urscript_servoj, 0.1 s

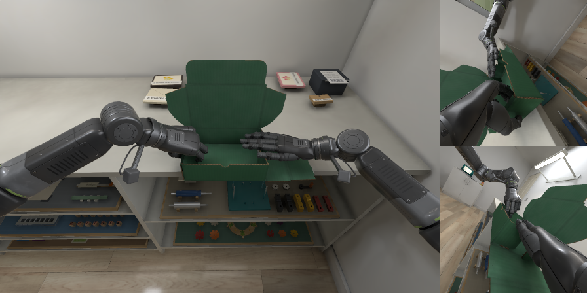R joints 52 47 -43 88 118 -57 -62, 530 -140 821, 9 52 -85, 23 81 53, 27, tips 48 106 74, 27 143 97, 5 151 105, -18 145 97, -42 121 88. L joints 76 43 -64 106 78 -58 -41, 535 88 856, 44 -2 -90, -1 100 -3, 26, tips 15 -26 123, 24 -68 125, 6 -67 124, -10 -41 62, -21 -40 56. Torso joints 189. Base. Head 0 36. Camera 154 0 1274, 71 0 -71, 0 -100 0
servoj([0.9120, 0.8130, -0.7465, 1.5434, 2.0631, -0.9886, -1.0848]) # right
rq_move(184) # right
set_thumb([0.048, 0.106, 0.074]) # right
set_index([0.027, 0.143, 0.097]) # right
set_middle([0.005, 0.151, 0.105]) # right
set_ring([-0.018, 0.145, 0.097]) # right
set_little([-0.042, 0.121, 0.088]) # right
servoj([1.3189, 0.7579, -1.1230, 1.8587, 1.3616, -1.0067, -0.7130]) # left
rq_move(185) # left
set_thumb([0.015, -0.026, 0.123]) # left
set_index([0.024, -0.068, 0.125]) # left
set_middle([0.006, -0.067, 0.124]) # left
set_ring([-0.010, -0.041, 0.062]) # left
set_little([-0.021, -0.040, 0.056]) # left
set_torso([0.189])
set_base([0.000, 0.000, 0.0000])
set_head([-0.0012, 0.6299])

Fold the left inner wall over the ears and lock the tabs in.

servoj([0.9210, 0.8048, -0.7671, 1.5214, 2.0521, -1.0039, -1.0597]) # right
rq_move(181) # right
set_thumb([0.049, 0.104, 0.076]) # right
set_middle([0.004, 0.154, 0.102]) # right
set_little([-0.045, 0.115, 0.093]) # right
servoj([1.3242, 0.7580, -1.1293, 1.8666, 1.3431, -1.0148, -0.7058]) # left
rq_move(229) # left
set_thumb([0.017, -0.038, 0.121]) # left
set_index([0.023, -0.061, 0.124]) # left
set_middle([0.006, -0.063, 0.123]) # left
set_ring([-0.010, -0.041, 0.061]) # left
set_base([0.000, 0.000, -0.0001])
set_head([0.0007, 0.6291])
